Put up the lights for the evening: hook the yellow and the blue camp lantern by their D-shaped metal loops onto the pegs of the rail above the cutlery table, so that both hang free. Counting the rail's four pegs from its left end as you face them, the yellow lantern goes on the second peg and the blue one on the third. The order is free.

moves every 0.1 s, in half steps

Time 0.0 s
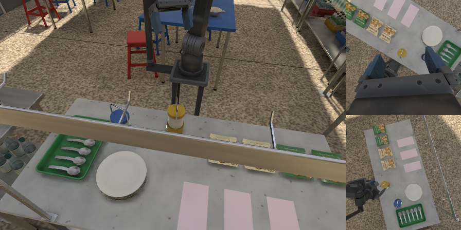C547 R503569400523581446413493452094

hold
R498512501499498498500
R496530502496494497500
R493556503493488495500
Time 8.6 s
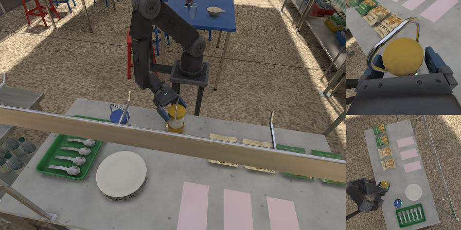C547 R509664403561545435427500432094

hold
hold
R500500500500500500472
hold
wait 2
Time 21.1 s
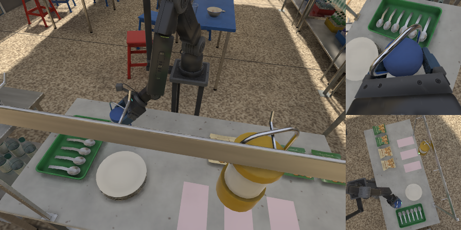C547 R448658393425560473466499594079

R512406479501494502500
R518396469498492501500
R524396462498490501500
R528398453498488501500
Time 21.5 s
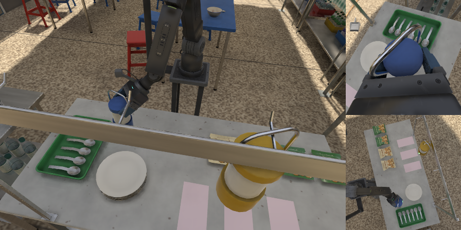C547 R452640388426560470462499592079

R532400447498486501500
R537404442498486501500
R539408439498486501500
R542412435499486503500
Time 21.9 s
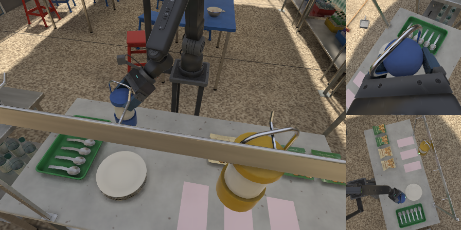C547 R461617375430560462452500588079

R543414433499486503500
R541416429498484501500
R541418427498484501500
R541418427498484501500
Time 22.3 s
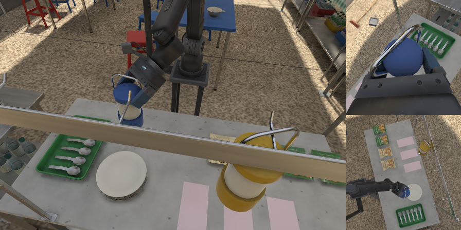C547 R469602362433559455444500583079

R541422425500484500500
R539424424500482500500
R537426420500482500500
R536426418500482500500
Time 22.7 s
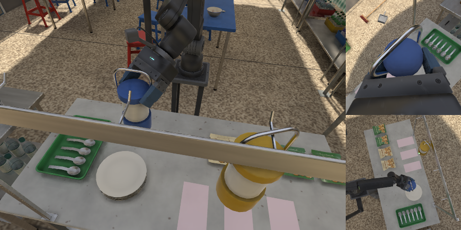C547 R478584343440560447433499574079

R534428415500482500500
R530430415498482501500
R526432415497480499500
R520440422497482499500
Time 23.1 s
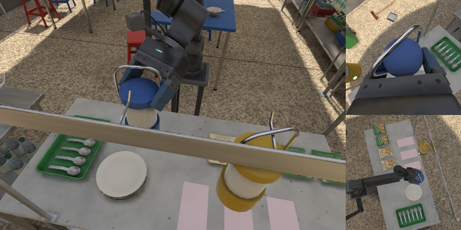C547 R484570325449561439423500564079

R517450434498484501500
R511464455498488501500
R505476473496494502500
R501490488498498501500
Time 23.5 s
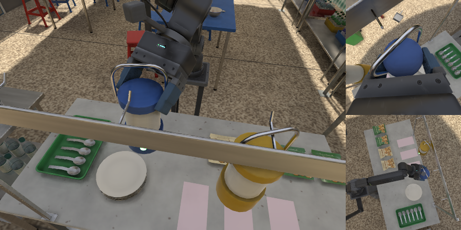C547 R486563316453560435419500559079

hold
R500498500
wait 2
R498496487
R496494473
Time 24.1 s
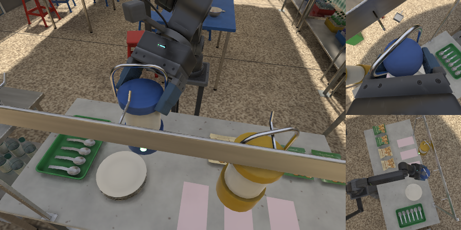C547 R486563315453560435419500559079

R494492459
R490494452
R491506449
R491516453
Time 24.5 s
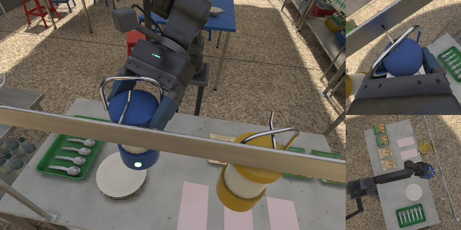C547 R484563306453560435419500559079

R493522463
R495522476
R498520486
R498516492
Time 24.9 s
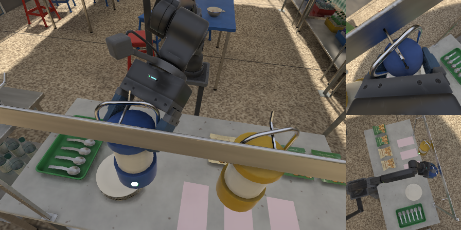C547 R483568300453560435419500559079

R501510497
hold
hold
hold
R500502500500500500515
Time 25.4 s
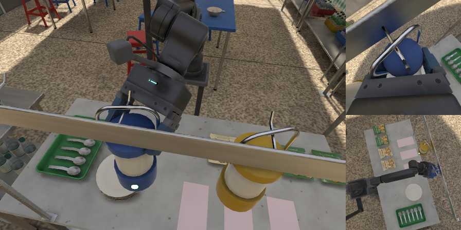C547 R483569299453560435419500559079

hold
hold
hold
hold
